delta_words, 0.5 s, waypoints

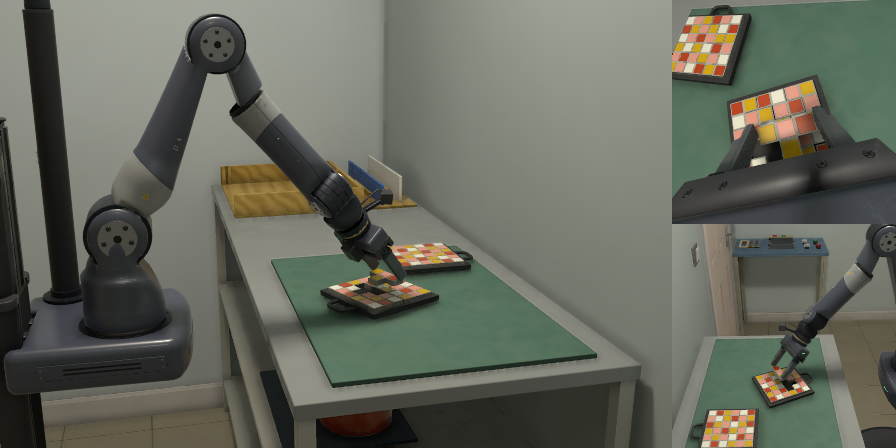R 98 506 1500, 50 78 39, 61 0 -79, 73. Base. Camera 588, 0 27 96, 100 1 0

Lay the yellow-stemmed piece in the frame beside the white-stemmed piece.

R left 30 down 16 away 18 tipnear 2 cw 1 tipleft 1 close 10 B500500500
